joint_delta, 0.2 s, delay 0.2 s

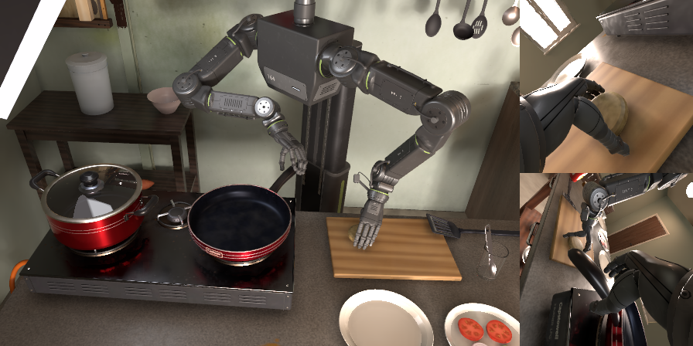R joints 63 9 -100 123 -156 51 -161, 260 185 195, 32 28 -91, -23 95 21, 57, tips 13 4 104, 18 74 106, 3 74 106, -10 75 102, -23 73 92. L joints 42 91 -134 123 -48 -58 159, 170 402 25, 11 -13 -98, -86 -50 -3, 81, tips 12 15 101, 18 -94 101, 3 -95 102, -11 -95 100, -24 -91 83. Torso joints 923. Camera 1070 956 972, -54 -61 -58, -75 66 0

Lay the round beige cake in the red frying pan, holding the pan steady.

R500499500499501500500469t500516501i500483500m500480500r500481500l499487500 L501504502502501505497489t500487503i500512504m500514503r500519502l501511506
